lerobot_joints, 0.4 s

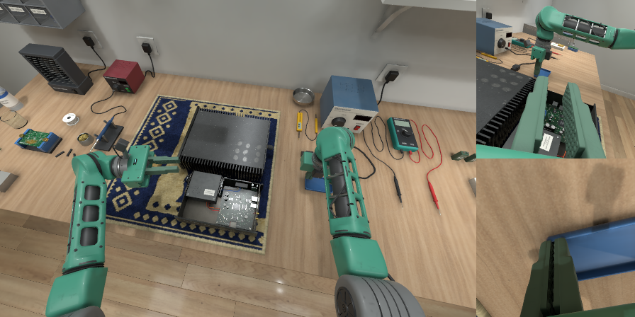R joints -3 31 32 26 35 -109 39, 619 -201 8, 0 0 -100, -1 -100 0, 2. L joints 26 -16 70 37 138 -131 139, 487 216 220, 22 -98 0, -98 -22 0, 18. Torso joints 429. Base. Head 10 60. Camera 266 12 695, 49 9 -87, 18 -98 0
{"right_j1.pos": -3.1, "right_j2.pos": 30.9, "right_j3.pos": 31.9, "right_j4.pos": 26.5, "right_j5.pos": 35.1, "right_j6.pos": -108.8, "right_j7.pos": 38.7, "right_grip.pos": 2, "left_j1.pos": 26.4, "left_j2.pos": -15.9, "left_j3.pos": 69.5, "left_j4.pos": 37.4, "left_j5.pos": 137.9, "left_j6.pos": -130.7, "left_j7.pos": 138.8, "left_grip.pos": 18, "t1.pos": 428.8, "forward.pos": 0.0, "left.pos": 0.0, "turn_left.pos": 0.0, "pan.pos": 10.1, "tilt.pos": 60.1}

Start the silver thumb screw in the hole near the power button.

{"right_j1.pos": -3.0, "right_j2.pos": 30.1, "right_j3.pos": 33.4, "right_j4.pos": 26.9, "right_j5.pos": 35.8, "right_j6.pos": -110.3, "right_j7.pos": 39.3, "right_grip.pos": 0, "left_j1.pos": 26.4, "left_j2.pos": -15.9, "left_j3.pos": 69.5, "left_j4.pos": 37.4, "left_j5.pos": 137.9, "left_j6.pos": -130.7, "left_j7.pos": 138.8, "left_grip.pos": 18, "t1.pos": 428.8, "forward.pos": 0.0, "left.pos": 0.0, "turn_left.pos": 0.0, "pan.pos": 10.1, "tilt.pos": 60.1}
